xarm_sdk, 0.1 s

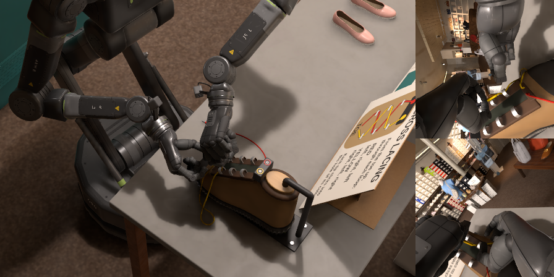R 461 -163 133, 79 58 -18, 55 -81 -19, 5, tips 17 32 106, 18 62 108, 7 43 74, -10 40 66, -22 39 60. L 504 -137 163, 77 1 -64, -8 99 -8, 0, tips 18 -38 106, 19 -51 107, 6 -45 62, -10 -43 56, -22 -42 51. Base. Camera 1059 -810 1591, -38 40 -84, 69 72 3
right.set_servo_cartesian([460.9, -163.4, 133.2, -134.0, -75.0, -10.6])
right.set_gripper_position(48)
right.move_thumb(17.4, 32.2, 106.3)
right.move_index(17.8, 62.1, 107.7)
right.move_middle(6.5, 43.1, 73.7)
right.move_ring(-9.9, 39.9, 65.7)
right.move_little(-21.6, 38.7, 60.1)
left.set_servo_cartesian([503.6, -137.0, 162.7, -173.0, 49.8, -170.1])
left.set_gripper_position(0)
left.move_thumb(17.9, -38.0, 105.5)
left.move_index(19.2, -50.9, 107.4)
left.move_middle(6.3, -45.3, 62.4)
left.move_ring(-10.0, -43.0, 56.1)
left.move_little(-22.0, -42.2, 50.6)
base.move(0.0, 0.0, 0.0)

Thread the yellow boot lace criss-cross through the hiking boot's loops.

right.set_servo_cartesian([475.8, -146.9, 142.0, -149.7, -68.1, 0.7])
right.set_gripper_position(52)
right.move_thumb(17.4, 31.8, 106.0)
right.move_index(18.0, 61.3, 107.8)
right.move_middle(6.5, 43.2, 73.9)
right.move_ring(-10.0, 40.0, 65.7)
right.move_little(-21.4, 38.6, 60.1)
left.set_servo_cartesian([503.0, -137.2, 162.8, -173.0, 49.8, -170.2])
left.move_thumb(18.8, -41.4, 103.8)
left.move_index(19.9, -47.2, 104.7)
left.move_middle(6.2, -45.3, 62.3)
left.move_ring(-10.1, -43.2, 56.0)
left.move_little(-21.6, -42.2, 50.5)
base.move(-0.3, 0.0, 0.0)
